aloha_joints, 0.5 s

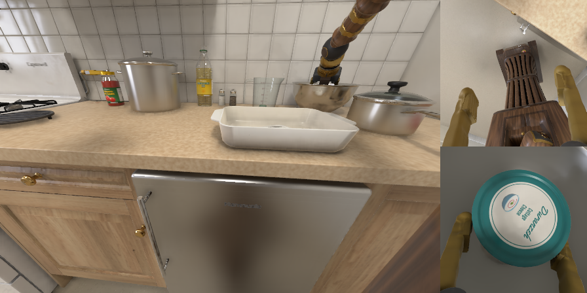R joints 130 52 -28 51 -33 -25 -141, 403 -860 83, 20 -63 -75, -95 -31 0, 100. L joints 152 -8 43 75 -14 -79 44, 429 -29 280, 0 1 -100, 0 -100 -1, 100. Torso joints 389. Head -40 26. Camera 159 -59 159, 68 -58 -45, -64 -76 1
[2.656, -0.144, 0.744, 1.308, -0.244, -1.376, 0.773, 1.00, 2.277, 0.909, -0.485, 0.885, -0.584, -0.442, -2.462, 1.00, 0.389, -0.700, 0.449]

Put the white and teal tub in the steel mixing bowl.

[2.657, -0.144, 0.744, 1.307, -0.244, -1.375, 0.774, 1.00, 2.617, 0.684, -0.742, 1.201, -0.560, -0.448, -2.437, 1.00, 0.389, -0.702, 0.449]
